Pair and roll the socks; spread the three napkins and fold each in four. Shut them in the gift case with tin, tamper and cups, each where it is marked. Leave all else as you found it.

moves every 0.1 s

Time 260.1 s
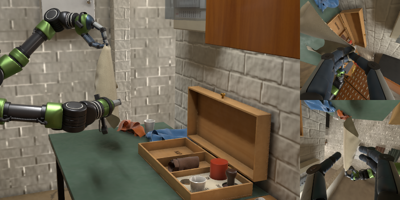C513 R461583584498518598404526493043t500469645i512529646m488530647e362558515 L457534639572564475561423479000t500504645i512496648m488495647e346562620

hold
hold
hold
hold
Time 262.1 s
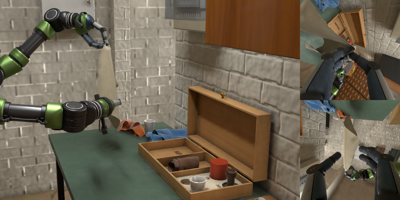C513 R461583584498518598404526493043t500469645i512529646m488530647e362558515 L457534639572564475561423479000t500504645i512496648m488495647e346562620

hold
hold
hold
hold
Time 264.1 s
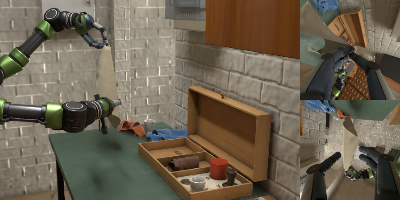C513 R461583584498518598404526493043t500469645i512529646m488530647e362558515 L457534639573565477559424474000t500504645i512496648m488495647e346562620

L500501501517506497500
L501501502520506496500
L501501502521507496500
L501501502522507496500
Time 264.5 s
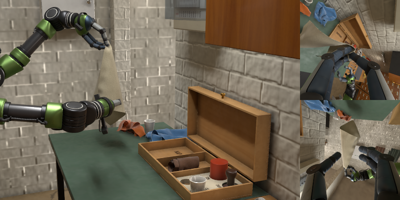C513 R461583584498518598404526493043t500469645i512529646m488530647e362558515 L457534640574565487553430453000t500504645i512496648m488495647e347562621

L500501502522507496500
L500501502522507495500
L500501502522507495500
L500502502521507495500
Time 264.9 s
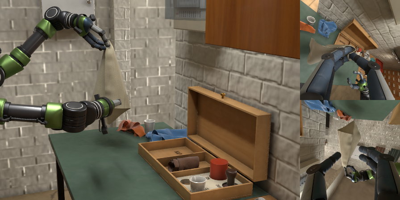C513 R461583584498518598404526493043t500469645i512529646m488530647e362558515 L458535641577563497545442432000t500504645i512496647m488495647e347562621

L501502502521507496500
L501502502521506496500
L501502502522506496500
L500502502522506496500
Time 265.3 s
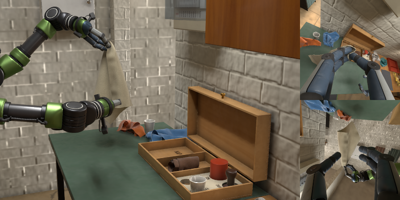C513 R461583584498518598404526493043t500469645i512529646m488530647e362558515 L459536642580559507537459417000t500504645i512496647m488495647e347562621

L500502502522507496500
L500502502522507496500
L500503502522507496500
L500503503521508497500
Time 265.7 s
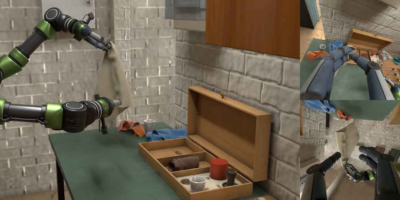C513 R461583584498518598404526493043t500469645i512529646m488530647e362558515 L459537644584552515529481406000t500504645i512496647m488495647e346562620

L500503503521509499500
L500502503521509500500
L500502503521509501500
L500503502521509501500
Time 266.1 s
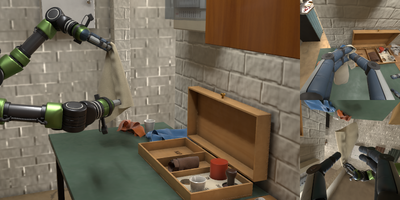C513 R461583584498518598404526493043t500469645i512529646m488530647e362558515 L460538645586548518518505402000t500504645i512496647m488495647e347562621

L501503503521509502500
L501503503521509502500
L500502503521510502500
L500503503521510502500
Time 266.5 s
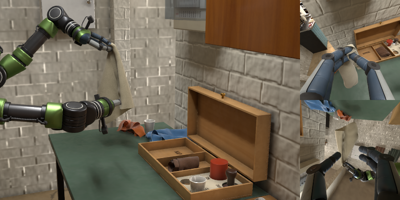C513 R461583584498518598404526493043t500469645i512529646m488530647e362558515 L460539646587545520507529405000t500504645i512496647m488495647e349562622

L500503503521509502500
L500503503521509501500
L500502503521509501500
L500503502521510502500
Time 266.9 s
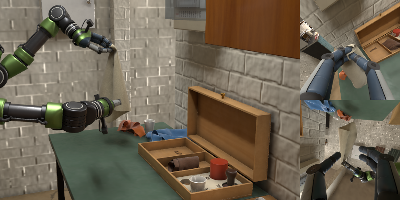C513 R461583584498518598404526493043t500469645i512529646m488530647e362558515 L461540647589541521497552414000t500504645i512497647m488495647e350562623

L500503502521510502500
L500503503521510501500
L500503503520510501500
L500503503520510501500
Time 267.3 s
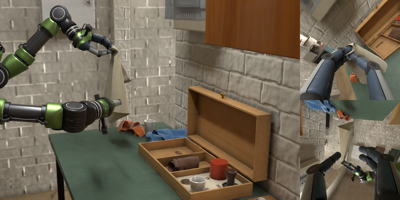C513 R461583584498518598404526493043t500469645i512529646m488530647e362558515 L461541648591537520486570430000t500504645i512496647m488495647e351562623

L500503502520511501500
L500502502520511501500
L500502502520512501500
L501502502520512501500
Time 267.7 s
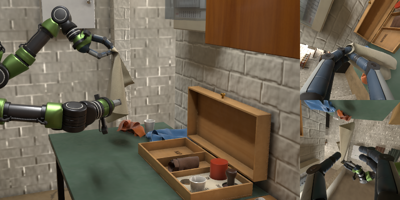C513 R461583584498518598404526493043t500469645i512529646m488530647e362558515 L462542649593534515477584451000t500503645i512496647m488495647e352562623

L501503503520512501500
L501503503520511501500
L500502503520511501500
L500502502520511501500
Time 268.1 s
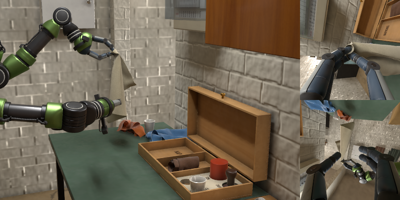C513 R461583584498518598404526493043t500469645i512529646m488530647e362558515 L462543650594532510471593476000t500503645i512496647m488495647e352562623

L500502502519511501500
L500502501516510501500
L500501501513508501500
hold
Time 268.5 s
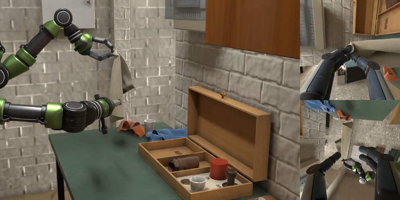C513 R461583584498518598404526493043t500469645i512529646m488530647e362558515 L463544650595532505469595496000t500503645i512496647m488496647e352562623

L499500500504502500500
hold
hold
hold
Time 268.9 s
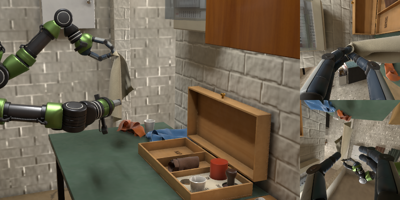C513 R461583584498518598404526493043t500469645i512529646m488530647e362558515 L463544651595531505469595498000t500503645i512496647m488496647e352562623

hold
hold
hold
hold
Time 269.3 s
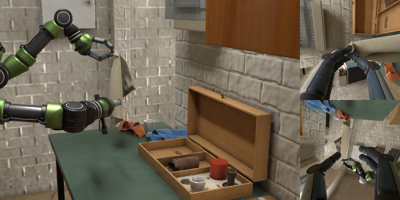C513 R461583584498518598404526493043t500469645i512529646m488530647e362558515 L463544651595531505469595498000t500503645i512496647m488496647e351562623

hold
hold
hold
hold
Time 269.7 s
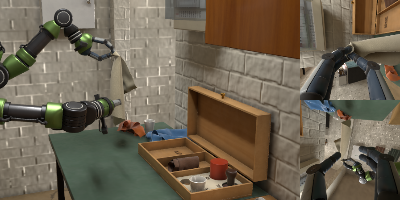C513 R461583584498518598404526493043t500469645i512529646m488530647e362558515 L463544651595531505469595498000t500503645i512496647m488496647e351562623

hold
hold
hold
hold
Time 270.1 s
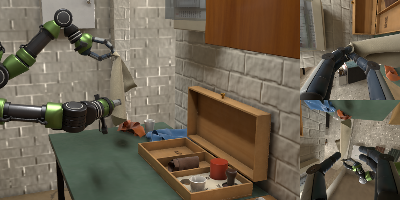C513 R461583584498518598404526493043t500469645i512529646m488530647e362558515 L463544651595531505469595498000t500503645i512496647m488496647e351562623

hold
hold
hold
hold
